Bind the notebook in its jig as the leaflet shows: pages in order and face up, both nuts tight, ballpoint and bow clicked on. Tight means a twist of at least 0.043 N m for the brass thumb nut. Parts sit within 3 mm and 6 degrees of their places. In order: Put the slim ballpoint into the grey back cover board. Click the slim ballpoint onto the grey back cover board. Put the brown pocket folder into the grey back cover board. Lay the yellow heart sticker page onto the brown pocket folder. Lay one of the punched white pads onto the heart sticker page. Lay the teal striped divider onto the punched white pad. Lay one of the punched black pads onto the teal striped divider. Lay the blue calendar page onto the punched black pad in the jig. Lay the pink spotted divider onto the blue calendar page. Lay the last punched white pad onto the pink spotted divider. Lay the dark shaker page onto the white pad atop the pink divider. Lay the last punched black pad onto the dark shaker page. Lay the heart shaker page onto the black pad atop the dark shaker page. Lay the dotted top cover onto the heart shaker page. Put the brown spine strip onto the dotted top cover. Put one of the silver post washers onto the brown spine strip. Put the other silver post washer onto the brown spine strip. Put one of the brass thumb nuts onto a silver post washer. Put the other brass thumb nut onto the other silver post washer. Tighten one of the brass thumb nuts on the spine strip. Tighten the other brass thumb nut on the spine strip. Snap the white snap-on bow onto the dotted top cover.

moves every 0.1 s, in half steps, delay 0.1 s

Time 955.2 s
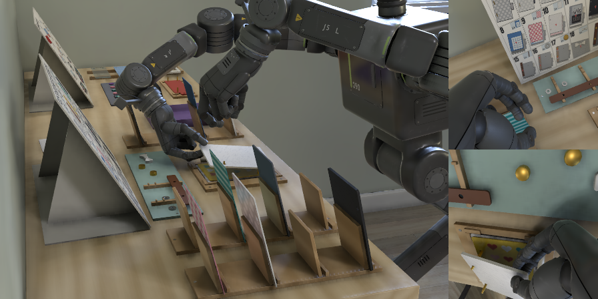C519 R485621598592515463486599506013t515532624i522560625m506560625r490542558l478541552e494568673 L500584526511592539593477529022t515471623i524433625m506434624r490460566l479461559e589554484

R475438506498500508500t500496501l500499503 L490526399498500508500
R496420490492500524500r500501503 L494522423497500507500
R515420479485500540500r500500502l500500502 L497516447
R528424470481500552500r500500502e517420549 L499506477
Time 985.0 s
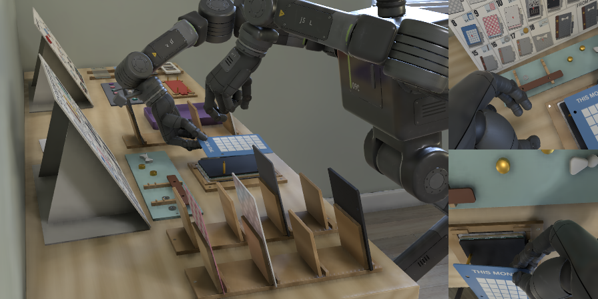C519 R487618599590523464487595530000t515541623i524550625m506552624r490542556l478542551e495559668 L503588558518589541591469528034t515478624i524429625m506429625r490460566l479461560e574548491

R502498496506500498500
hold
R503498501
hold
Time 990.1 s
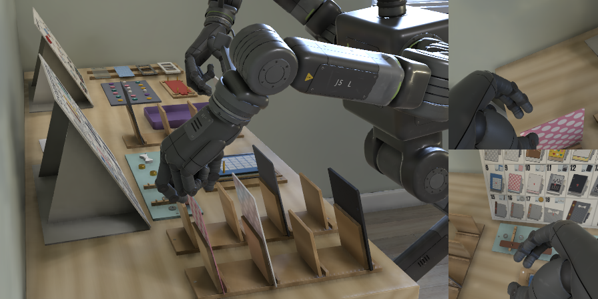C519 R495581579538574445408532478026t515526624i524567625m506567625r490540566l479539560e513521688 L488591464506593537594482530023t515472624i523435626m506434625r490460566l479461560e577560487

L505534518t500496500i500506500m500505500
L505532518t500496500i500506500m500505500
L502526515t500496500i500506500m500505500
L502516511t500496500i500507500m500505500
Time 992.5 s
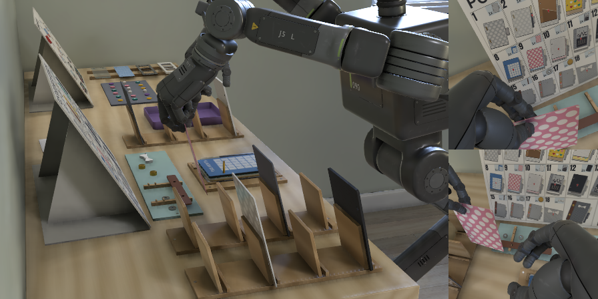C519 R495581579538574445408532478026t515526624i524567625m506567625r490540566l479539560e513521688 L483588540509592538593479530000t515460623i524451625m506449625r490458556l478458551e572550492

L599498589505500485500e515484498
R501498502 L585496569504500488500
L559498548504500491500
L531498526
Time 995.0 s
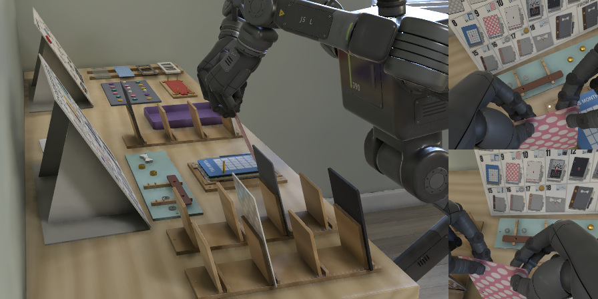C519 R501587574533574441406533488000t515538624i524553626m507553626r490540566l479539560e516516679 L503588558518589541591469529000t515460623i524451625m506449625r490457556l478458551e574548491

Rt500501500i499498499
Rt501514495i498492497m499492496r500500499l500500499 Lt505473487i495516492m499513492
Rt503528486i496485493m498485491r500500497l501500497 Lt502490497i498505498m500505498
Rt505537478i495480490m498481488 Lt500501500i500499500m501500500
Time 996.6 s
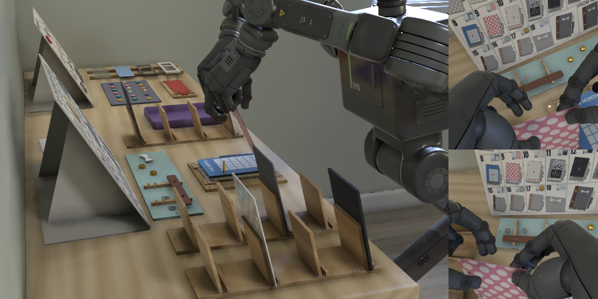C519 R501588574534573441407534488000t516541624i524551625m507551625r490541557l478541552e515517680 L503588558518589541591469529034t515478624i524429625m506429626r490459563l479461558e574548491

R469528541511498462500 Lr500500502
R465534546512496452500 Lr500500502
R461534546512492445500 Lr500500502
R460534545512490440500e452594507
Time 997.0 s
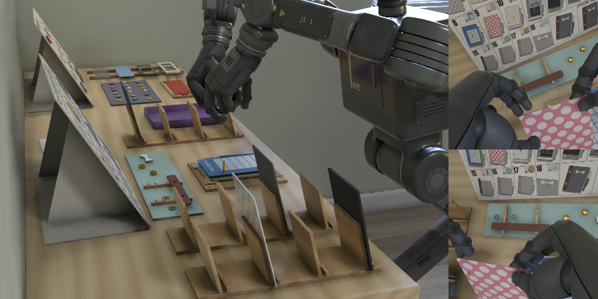C519 R495593582553566447419558490000t516541624i524551625m507551625r490542556l478542551e505532686 L503588558518589541591469529034t515478624i524429625m506429626r490460565l478461560e574548491

R462538545515490438500e459584488
R468544547519492440500e467568474
R475550547526498443500e472562463
R479554549531502445500e476554456
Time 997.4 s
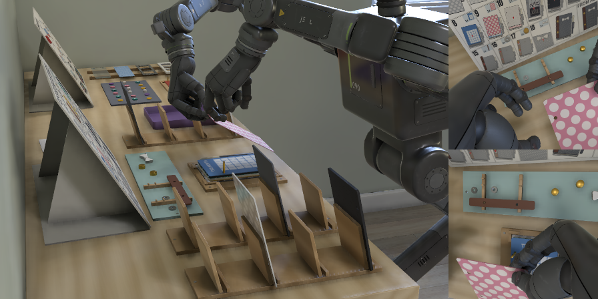C519 R489601591579544457449586495000t516541624i524551625m507551625r490542556l478542551e499547683 L503588558518589541591469529034t515478624i524429625m506429626r490460566l479461560e574548491

R485560550536504449500e479556452
R486564549535504454500e482558452
R494562535527502468500e487550461
R497554518515500483500
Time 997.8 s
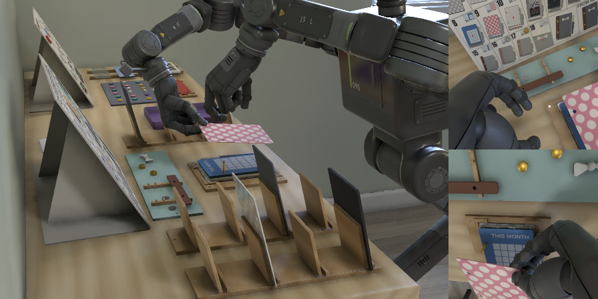C519 R486612600589525462480597517000t516541624i524551625m507551625r490542556l478542551e495557675 L503588558518589541591469529034t515478624i524429625m506429626r490460566l479461560e574548491

R503532508
R502512503
R501500502
hold
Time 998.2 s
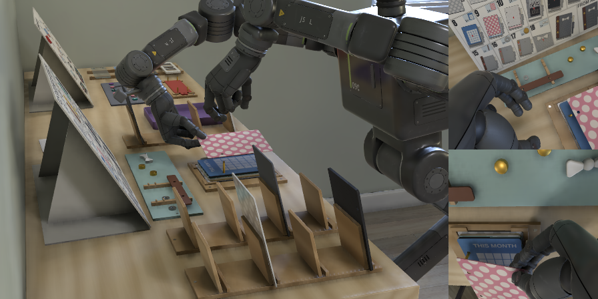C519 R486617601590522463485597521000t516541624i524551625m507551625r490542556l478542551e495560674 L503588558518589541591469529034t515478624i524429625m506429626r490460566l479461560e574547491

hold
hold
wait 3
R505498490
R508500479
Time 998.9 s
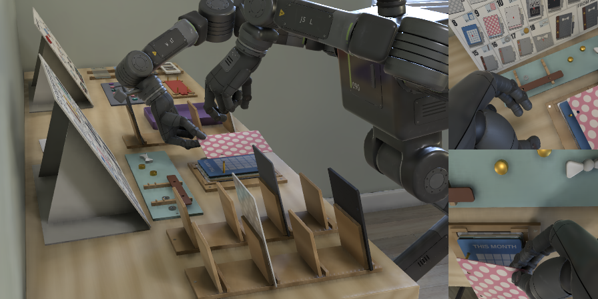C519 R486618601590523463485597521000t516541624i524551625m507551625r490542556l478542551e495560673 L503588558518589541591469529034t515478624i524429625m506429626r490460566l479461560e574548491

R508502479
R505500490
R503498498
hold
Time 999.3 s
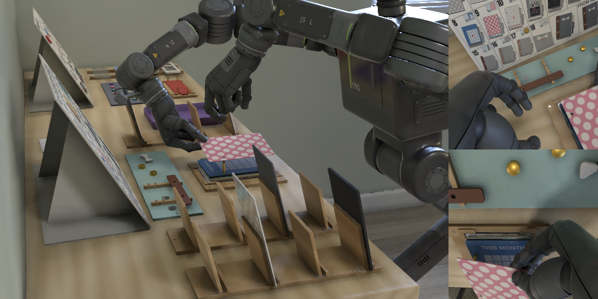C519 R487618598590522463485597521000t516541624i524551625m507551625r490542556l478542551e495560671 L503588558518589541591469529034t515478624i524429625m506429626r490460566l479461560e574548491

hold
R501506502
R501514502499500503500
R502520503
R502516503
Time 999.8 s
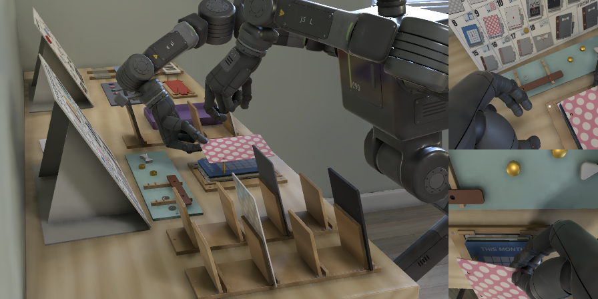C519 R487620598590523463484596521000t516541624i524551625m507551625r490542556l478542551e495561671 L503588558518589541591469529034t515478624i524429625m506429626r490460566l479461560e574548491

hold
R501502502
hold
hold
R501496502t502519492i497490496m498490494
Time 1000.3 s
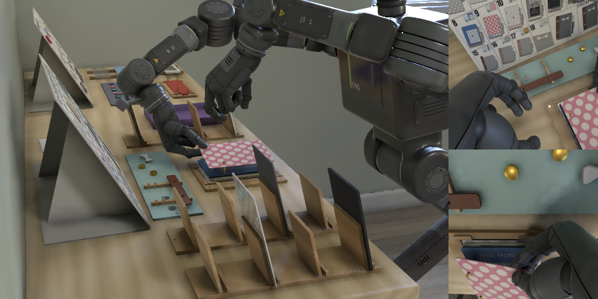C519 R487622598590523463483596521000t516541624i524551625m507551625r490542556l478542551e494562671 L503588558518589541591469529034t515478624i524429625m506429626r490460566l479461560e574548491

R501494502t500499500i500499500m500499500
Ri500501500m501501500
R503494501t500499500i500502500m501502500
Rt500500499i500503500m500502500
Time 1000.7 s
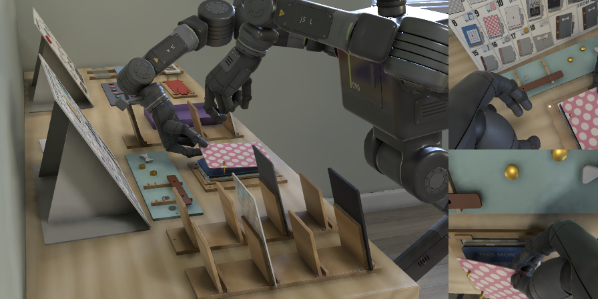C519 R487622598590523463483596521000t515538624i524552626m507553626r490542556l478542551e494562671 L503588558518589541591469529034t515478624i524429625m506429626r490460566l479461560e574548491

R499494503t500498500i500503500m500502500
R484492508t500491500i500510500m500510499r500500503l501498502
R470484512t500487500i500514500m500514499r500499504l500499503
R468458516499500503500t500491501i499511500r500498507l501498506
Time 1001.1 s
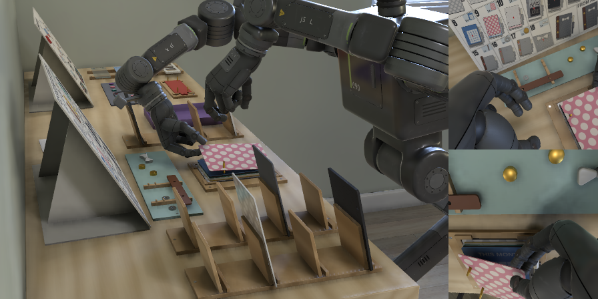C519 R484620599590523463483596521017t515530624i524562626m507562625r490541559l478541553e494562670 L503588558518589541591469529034t515478624i524429625m506429626r490460566l479461560e574548491

R479426523495500508500l500499504e505456516
R499404543489498524500t500499500r500500504
R519400566481496541500r500500502l500500502
R532400587477494553500r500500502
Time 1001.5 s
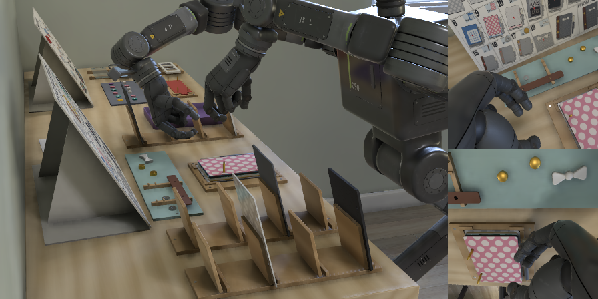C519 R482605606586534462470594515027t515526624i523567626m507568625r490540564l478539557e498550683 L503588558518589541591469529034t515478624i524429625m506429626r490460566l479461560e574548491

R535404596476494558500
R536410601474492559500r500500501l501500501
R533416604474492559500e599484655
R531430615474492559500e608518651
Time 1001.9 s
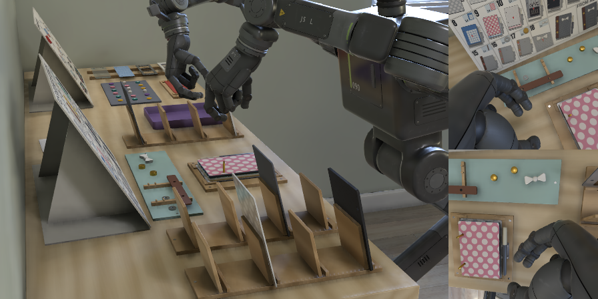C519 R488588625569558457435576497027t515526624i523567626m507568625r490540566l479539559e514541714 L503588559518589541591469529034t515478624i524429625m506429626r490460566l479461560e574548491

R529442627476492558500l500500501e617554646
R523462637476494556500e624590635
R519478642477494550500e623616611
R514494641478494547500
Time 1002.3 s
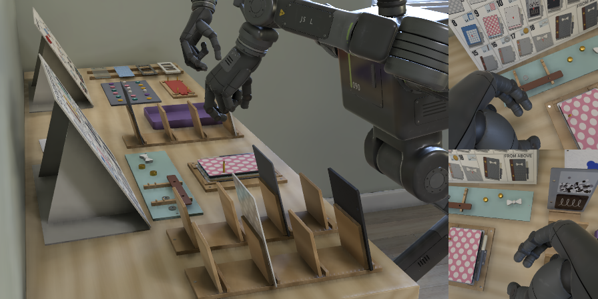C519 R491581651546573449412544484027t515526624i523567626m507568625r490540566l479539560e538557741 L503588559518589541591469529034t515478624i524429625m506429626r490460566l479461560e574548491

R510506638482494542500
R503528624485496533500
R497546604491496523500e585596517
R492552574496498512500e553566504
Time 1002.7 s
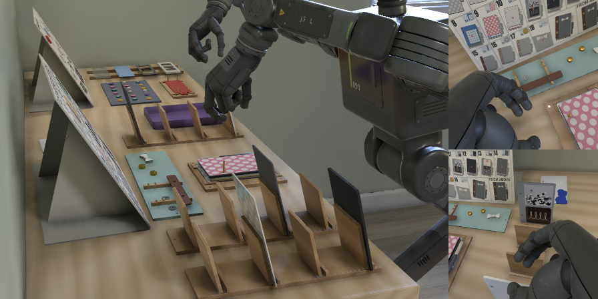C519 R491585675529576442405520478027t515526624i523567626m507568625r490540566l479539560e559579749 L503588559518589541591469529034t515478624i524429625m506429626r490460566l479461560e574548491

R492546548
R495530525
hold
hold
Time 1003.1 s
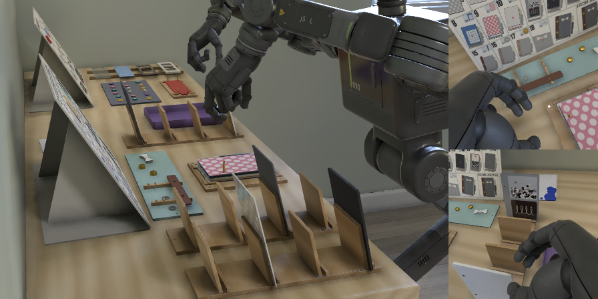C519 R490592682528576441404518477027t515526624i523567626m507568625r490540566l479539560e563585749 L503588559518590541591469529034t515478624i524429625m506429626r490460566l479461560e574548491

hold
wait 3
R502496496
hold
hold
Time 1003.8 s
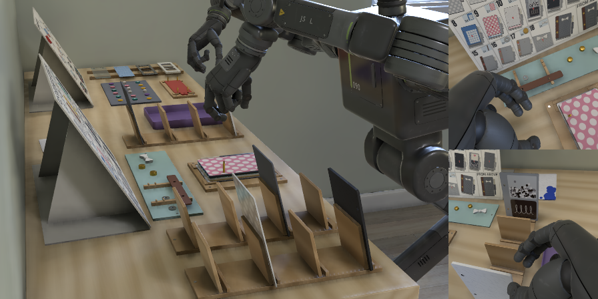C519 R490592682528576441404518477027t515526624i523567626m507568625r490540566l479539560e563584749 L503588559518590541591469529034t515478624i524429625m506429626r490460566l479461560e574548491

R501498497
hold
Rt500501500i500497499m500498500
R505506492t500504500i500494499m500496500
R509516485i500495500m500496500
R514526477t500504500m500496500
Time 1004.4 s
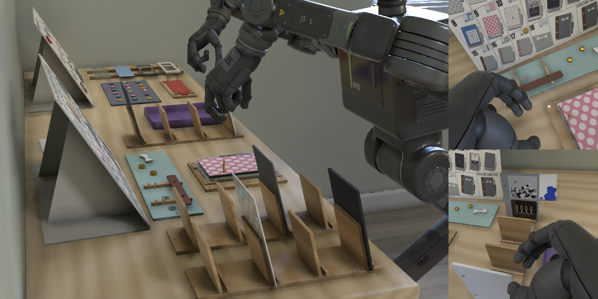C519 R490593681528576442404518477021t515528624i523563625m507565625r490540566l479539560e563585749 L503588559518590541591469529034t515478624i524429625m506429626r490460566l479461560e574548491

R513528473t500503500i500496500m500496500
R512526474t499503500i500495500m500496500
R509522477t499503500i500495500m500495500
R507512486t500504500i500495500m500495500
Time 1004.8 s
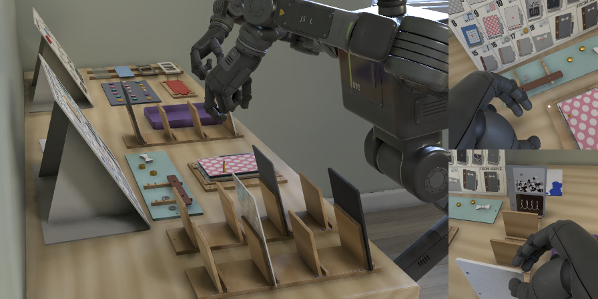C519 R492599676528576441404518477012t515532624i524558625m507560625r490540566l479539560e565585749 L503588559518590541591469529034t515478624i524429625m506429626r490460566l479461560e574548491

Rt500504500i500495500m500495500
Rt500504500i500495500m500495500
R502498499t500504500i500496500m500495500
Rt500501500i500499500m500498500
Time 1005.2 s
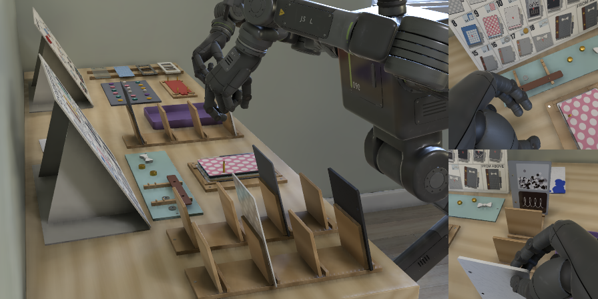C519 R493600675528576441404518477003t515536624i524553626m507554625r490540566l479539560e565585749 L503588559518590541591469529034t515478624i524429625m506429626r490460566l479461560e574548491

Rt501513495i498493497m499495497r500500499l500500499
Rt503528487i496487493m498489493r500500497l500500497
Rt505537479i495481490m498483489l501500497
Rr500500497
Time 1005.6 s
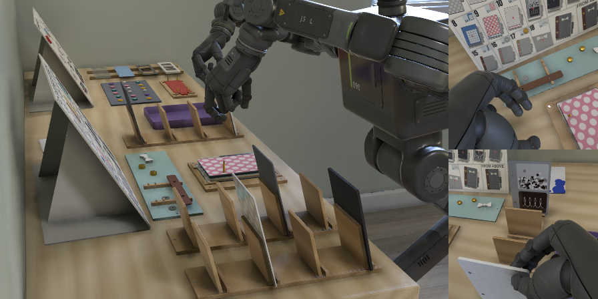C519 R493600675528576441404518477000t514539623i522552625m505552625r490540564l478539558e565586749 L503588559518590541591469529034t515478624i524429625m506429626r490460566l479461560e574548491

R502496499t506535481i496480491r500500497l501501498
R504478495i495480490l501501498
R507454488r500500497l500500498
R520436457i495481490l500500498
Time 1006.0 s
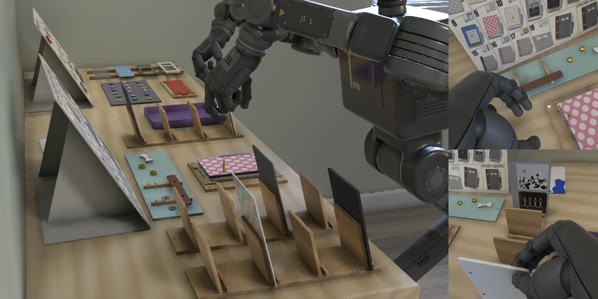C519 R493598675528576441404518478000t515539623i524551625m506552624r490540561l479540555e564584749 L503588559518590541591469529034t515478624i524429625m506429626r490460566l479461560e574548491

R534436419r500501497l500500498
R538450385500500496500
R532470368502500489500r500501498l500501498
R512492362507500474500
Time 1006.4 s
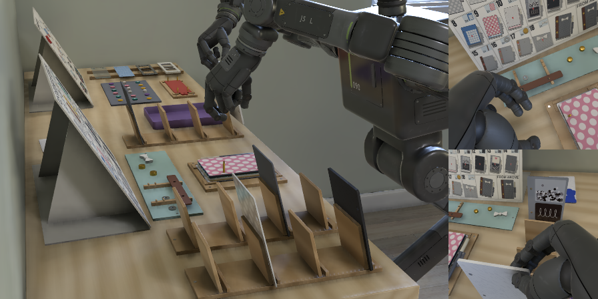C519 R498587659529576442404519478000t515539623i523551625m506552624r490541558l479540553e553573748 L503588559518590541591469529034t515478624i524429625m506429626r490460566l479461560e574548491

R488508365511500457500e366362431
R467522378515500445500r500501499l500501499
R456528393519502440500
R455536403520502438500
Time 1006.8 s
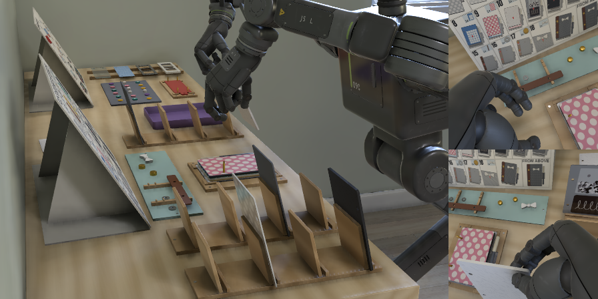C519 R496589634551569448414548480000t515539623i523551625m506552624r490541556l478542551e527549731 L503588559518590541591469529034t515478624i524429625m506429626r490460566l479461560e574547491

R459540410520502438500r499502499 L503498501
R466544417522502438500
R472548423523504440500e415504362
R478554431526506441500
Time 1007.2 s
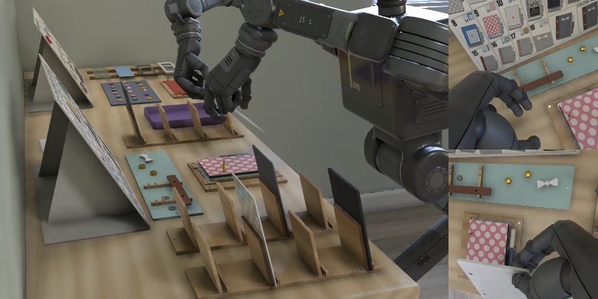C519 R490597617576549457442581491000t515539623i523551625m506552624r490543556l478542551e507545705 L503588559518590541591469529034t515478624i524429625m506429626r490460566l479461560e574548491

R483558440528506444500
R486564445528506444500
R489568450528504447500
R494566464520504461500
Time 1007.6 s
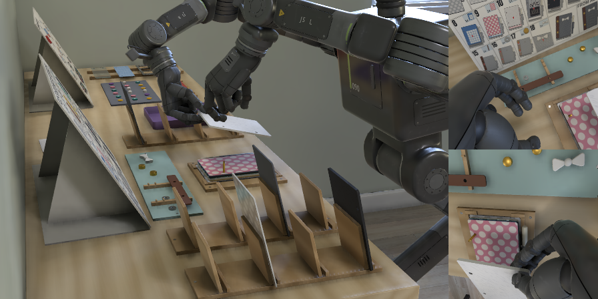C519 R486608605589524460478597510000t515539623i523551625m506552624r489543556l478542551e496555680 L503588558518590541591469529034t515478624i524429625m506429626r490460566l479461560e574548491

R497558481512502478500
R501536494
R503514501501500497500
hold
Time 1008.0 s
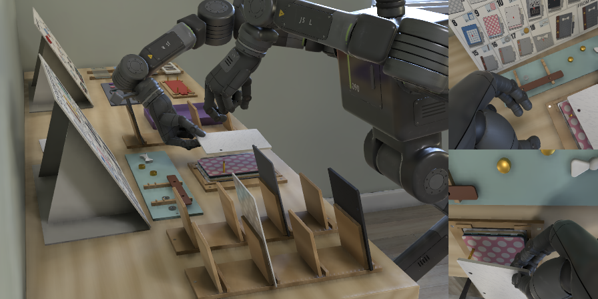C519 R486618601591514461492598517000t515539623i523551625m506552624r489543556l478542551e494562673 L503588558518589541591469529034t515478624i524429625m506429626r490460566l479461560e574548491

hold
hold
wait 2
R500498504
hold
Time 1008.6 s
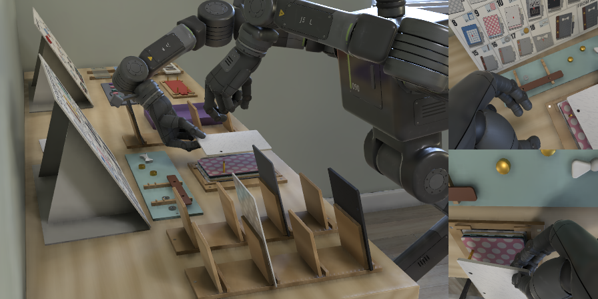C519 R486618601591514461492598517000t515539623i523551625m506552624r489543556l478542551e494563673 L503588558518589541591469529034t515478624i524429625m506429626r490460566l479461560e574548491

hold
hold
R506500494504500500500
R509502487507500500500e501492476
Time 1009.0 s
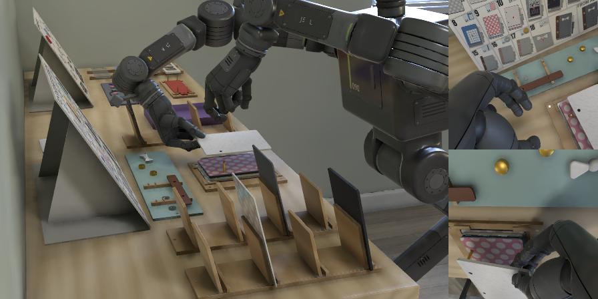C519 R486618601591514461493598518000t515539623i523551625m506552624r489543556l478542551e494563673 L503588558518589541591469529034t515478624i524429625m506429626r490460566l479461560e574548491

R511502484508500502500e502492477
R509500485508502502500e502494480
R508500490
hold
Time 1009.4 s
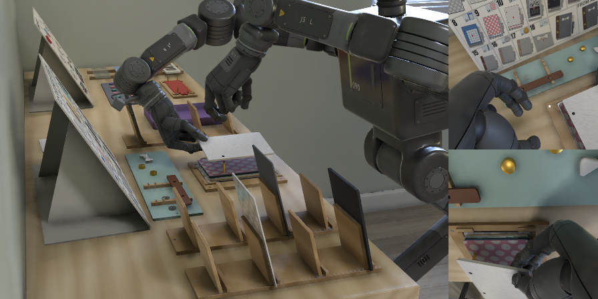C519 R487619598591517461492597523000t515539623i523551625m506552624r489543556l478542551e495561669 L503588558518589541591469529034t515478624i524429625m506429626r490460566l479461560e574547491

R502498499
hold
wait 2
R502506503i495480489m499484490
R502512503
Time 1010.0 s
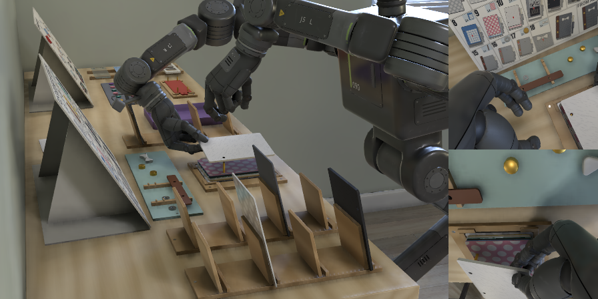C519 R487619597591517461492597523000t515539623i523551625m506552624r489543556l478542551e495561669 L503588558518589541591469529034t515478624i524429625m506429626r490460566l479461560e574547491

R501518502
R501514502
R501510502
hold
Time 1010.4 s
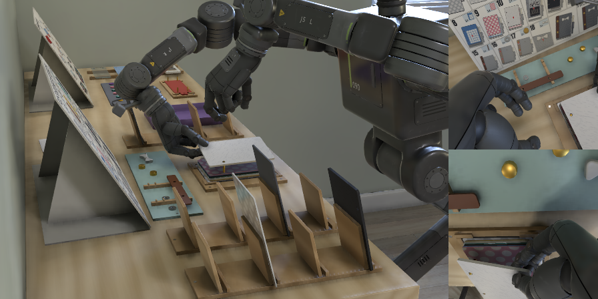C519 R487622598591517461492597523000t514539623i523551625m505552624r489543556l478542551e494563668 L503588558518589541591469529034t515478624i524429625m506429626r490460566l479461560e574547491

hold
hold
R501496502t502519492i498490495m500491495
R501494502t501500500i500499500m500499500
R501492502t500499500i500501500m500501500
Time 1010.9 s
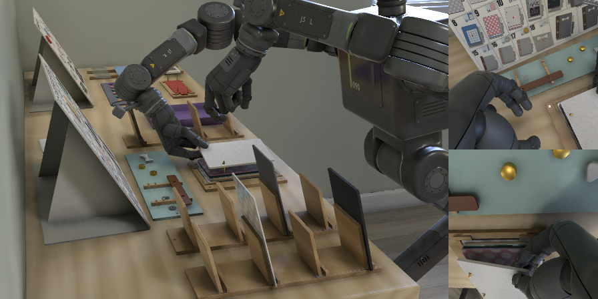C519 R487622598591517461492597523000t514539623i523552625m506553625r489543556l478542551e494563668 L503588558518589541591469529034t515478624i524429625m506429626r490460566l479461560e574547491

Rt500499500i500501500m499501500
R501494502t500499499i500502499m500502499
R499494503t500498500i500503500m500503500
R484492508t500492500i500511500m500510500r500498504l500499503
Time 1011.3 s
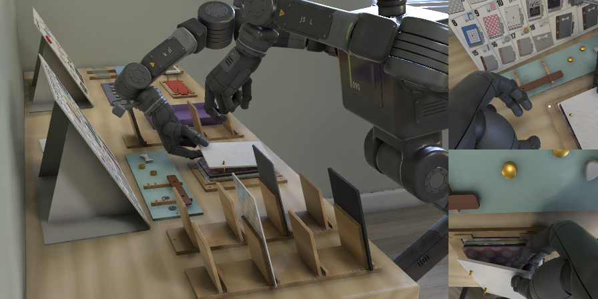C519 R487621598591517461492597523004t514536624i523554625m505555625r489543556l478542551e494563668 L503588558518589541591469529034t515478624i524429625m506429626r490460566l479461560e574547491

R469484515t501490500i500513500m500512500
R464454518498498504500t501493500r500498507l501498505
R465422520496498512500m501504500r500500504l501499502
R462400534488496529500t500499501i501501501r500500504l501498503e511430540
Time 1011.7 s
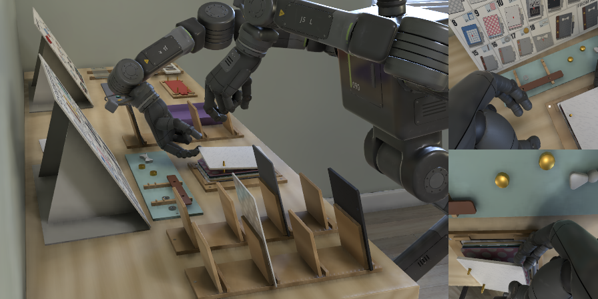C519 R481616600591518461490597523025t515527624i523567625m506567625r490541562l478540555e495560668 L503588558518589541590469529034t515478624i524429625m506429626r490460566l479461560e574547491

R458396553480494546500l501499503e520412573
R452400566476494558500r500500502
R450404570475494561500r500500502
R446410575473494562500l500500501
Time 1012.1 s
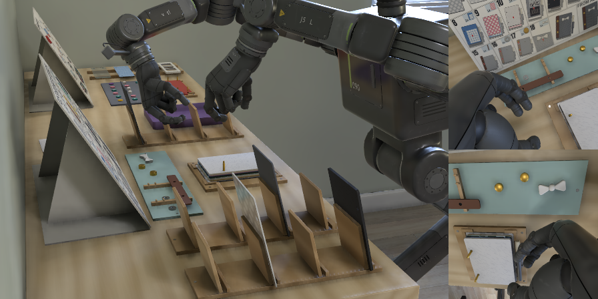C519 R472598610583540461460591510027t515526625i524567626m506568625r490541565l479539558e500544685 L503588558518589541591469529034t515478624i524429625m506429626r490460566l479461560e574548491

R442418580473492562500r500499501l500500501
R436430589473492562500
R430444595474492559500e542500592
R421462603476494558500e538516585
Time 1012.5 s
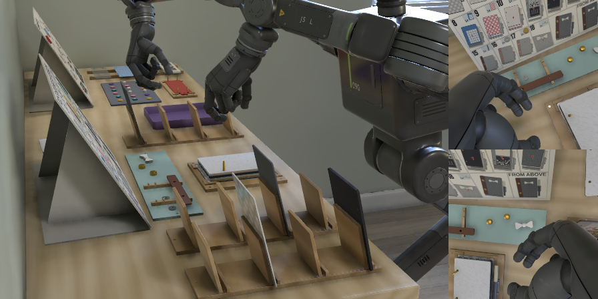C519 R459584626563564455426567492027t515526625i524567626m506568625r490540566l479539559e508541704 L503588559518589541591469529034t515478624i524429625m506429626r490460566l479461560e574548491

R415478611476494556500e532532577
R413494613478496552500e525544565
R416506610480496546500e519548552
R430526602485496536500
